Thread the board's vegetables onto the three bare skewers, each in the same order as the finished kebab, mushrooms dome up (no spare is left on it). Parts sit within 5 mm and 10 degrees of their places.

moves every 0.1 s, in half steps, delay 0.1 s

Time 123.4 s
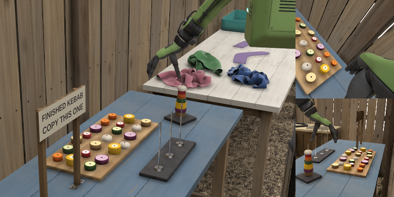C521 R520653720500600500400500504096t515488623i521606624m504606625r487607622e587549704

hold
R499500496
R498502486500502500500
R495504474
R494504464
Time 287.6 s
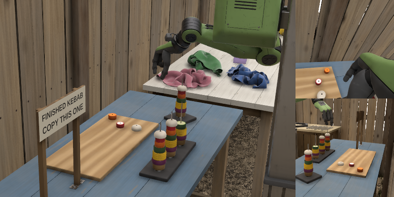C521 R511637678480598496456494589025t515519624i515575626m506543574r490540566e607609665

R416510571501514498500
R421518571500510500500
R423530568499506502500
R426542567
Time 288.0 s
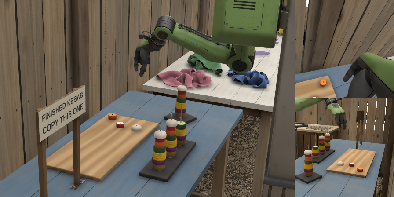C521 R493641693481598497465496593025t515519624i515575626m506543574r490540566e585616664

R430556565497500501500
R435566559497498501500
R445576551499496502500
R456584545499494502500
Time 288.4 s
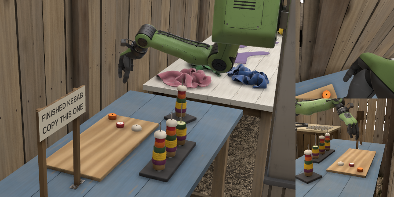C521 R477654706482598494464499593025t515519624i515575626m506543574r490540566e568616663

R465594537499494502500
R475600529499494502500
R486594522499492502500
R494582513501492503500
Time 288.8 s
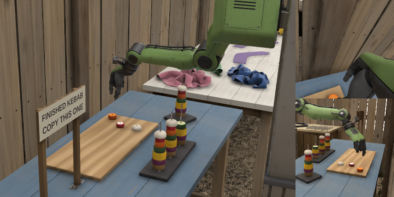C521 R470674712482598491460501592025t515519624i515575626m506543574r490540566e556615662

R500560507502494501500
R504538505502496501500
R502520504
hold
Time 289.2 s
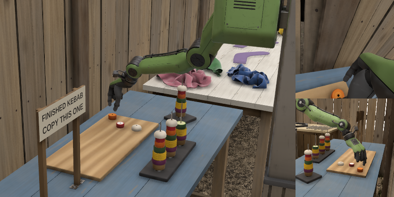C521 R469686713481598491456500590025t515519624i515575626m506543574r490540566e550613661

hold
hold
R503512499500498500500
R503526499
R500538500500496500500
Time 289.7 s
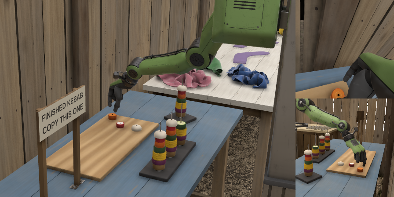C521 R469687714481598491455500590025t515519624i515575626m506543574r490540566e549613661

R497540501500496500500t500504500i500496500
R500530500t500505500i500495500
R500514500500498500500t500505500i500495500
R501504498t500504500i500495500
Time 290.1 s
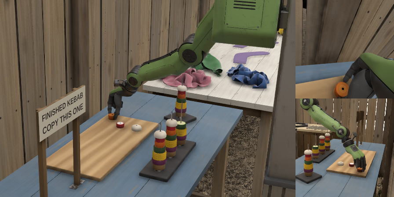C521 R469695713481598490453500588021t515522624i516572626m506543574r490540566e543610661

Rt500499500i500499500
Rt500504499i500495499
Rt500509498i500491498m500500497r500500497
R499498502
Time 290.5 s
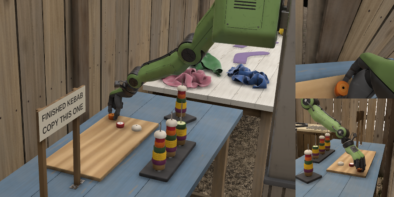C521 R469695713481598490453500588018t515523624i516570626m506543574r490540566e542610661

R500486500500502500500t501509498i501491498m500500497r500500497
R504470498500504500500m500500497r500500497
R516458489500504500500m500500497
R528450477m500500497r500500497
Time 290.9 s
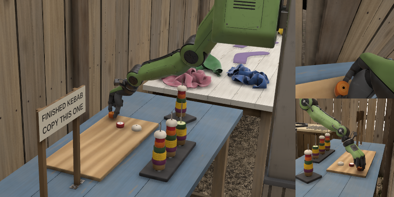C521 R469692713481598490454500589016t515525624i515569625m506543570r490540562e546612661

R539448468500502500500
R552444454m500500497r500501497
R562442445503498499500
R569442437503496499500m500500497r499501498
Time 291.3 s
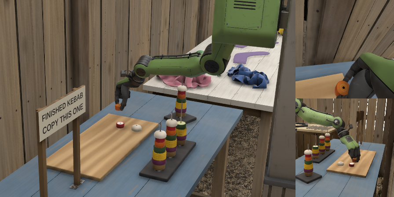C521 R478681707481598491456500590016t515525624i515569625m506543567r490541559e564618659

R571444434502494501500
R573448435502494501500m500501498r500501499
R573450435502492501500
R574452433503488499500
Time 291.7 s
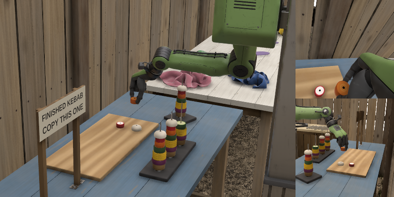C521 R494669694482598493453498588017t515525624i515569625m506544564r490542557e587619657

R575454431503486499500
R575456431500484500500
R575458431499482502500
R578460431499478502500
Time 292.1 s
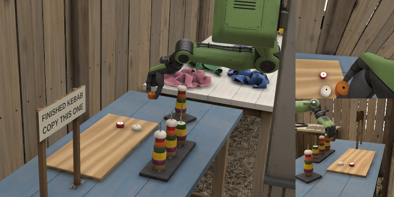C521 R511658680482598493444496583017t515525624i515569625m506544563r490542556e608612658

R578466431497474501500
R573474435495474497500
R565482444493476496500
R547492458495476497500
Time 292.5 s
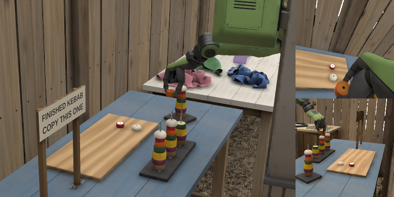C521 R527650666484598488431498572017t515525624i515569625m506544563r490542556e626597664

R530502474498478499500
R517510487498486499500
R510514495
hold
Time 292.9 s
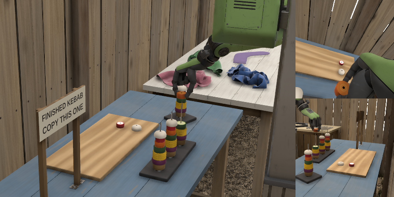C521 R535650659487598484421500561017t515525624i515569625m506544563r490542556e632588669

hold
hold
R500506500
R500510500
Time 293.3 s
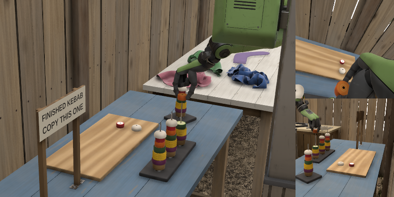C521 R535651659488598483421500561017t515525624i515569625m506544563r490542556e632588668

R500510500
R500512500
R498518499500502500500
R498528499500504500500
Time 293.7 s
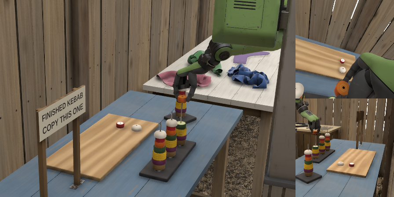C521 R535654659487598484421500561017t515525624i515569625m506544563r490542556e633590665

R500548500495506504500
R502568501489510510500
R503572502486514510500
R503562502488514512500t501506499i501493499
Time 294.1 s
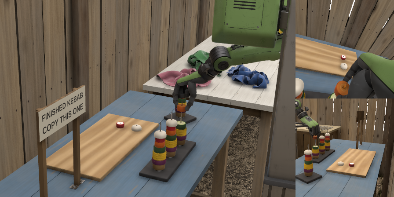C521 R535664659483597481424500565017t515525624i515569625m506544563r490542556e633596655

R501542503493510507500t500502500i500498500
R499524502496504502500t500499500i500501500
R498512499499502502500t500498500i500502500
Rt500497500i500503500
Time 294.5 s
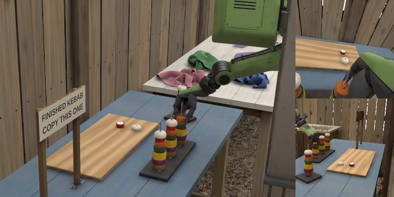C521 R536673659477594476429500570018t515524624i515570626m506544563r490542556e633600649

R500500500t500497500i500503500
Ri500503500m500499503r500499502
Rt500498500m500500506r500499505
R500498500m500499507r500499505
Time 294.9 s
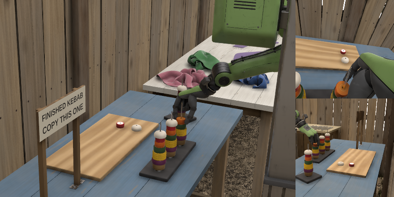C521 R536674659476594476429500570023t515521624i515573626m506544564r490542557e633600648

R500486500501498498500m500500506r500499506
R498470499505494496500m500500505r500499505
R497444498511488490500
R497422498516484486500m500500502
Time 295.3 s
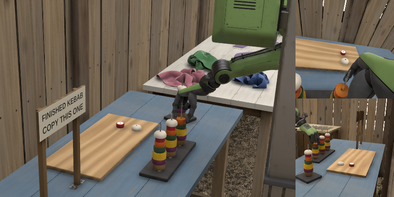C521 R535671659478595477428500569024t515520624i515574626m506543572r490540564e633599651

R492408502512490488500
R486402508506498494500m500500501
R477416514502500504500
R466434521502498508500
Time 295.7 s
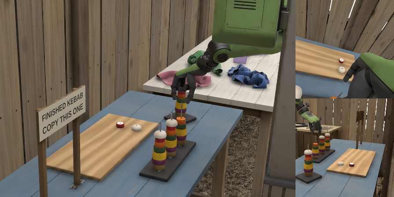C521 R534652660486598484423500564024t515520624i515574626m506543574r490540566e631590666

R451448531504504512500
R440458536505512515500
R448472531505524510500
R459484524506532501500
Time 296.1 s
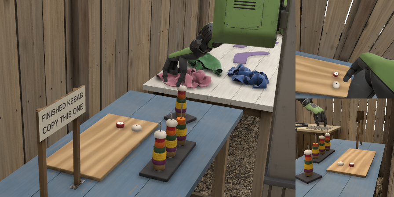C521 R524640666478597487426492566024t515520624i515574626m506543574r490540566e624585679

R472492515502534492500
R478496510498530487500
R467496515497524489500
R451496526497518493500
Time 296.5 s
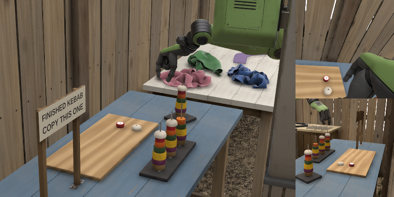C521 R517638670479598494443493582024t515520624i515574626m506543574r490540566e615605664

R431506540499514497500
R417518550498510499500
R415532553498506499500
R422544550
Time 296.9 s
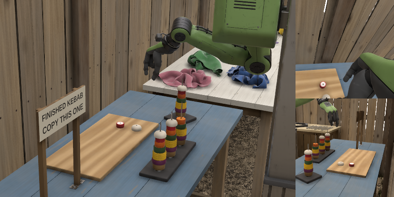C521 R503639678482598494452496588024t515520624i515574626m506543574r490540566e595616659

R431558547497500501500
R438572544497498501500
R448582538499494502500
R458590530499492502500
